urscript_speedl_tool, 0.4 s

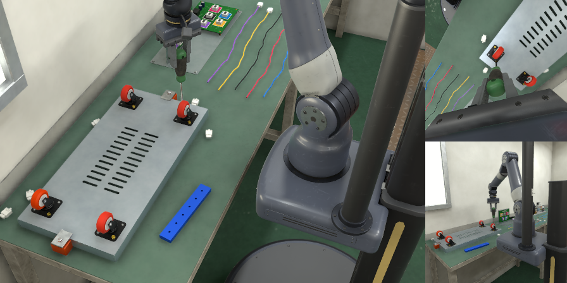R -88 864 1186, 0 100 0, -82 0 -57, 31. Base. Camera 1049, 0 70 71, 100 0 0

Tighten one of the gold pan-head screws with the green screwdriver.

speedl(in_tool([-0.002, -0.004, 0.001, 0.00, 0.00, -2.15]), a=5)
rq_move(206)
set_base([0.000, 0.000, 0.000])
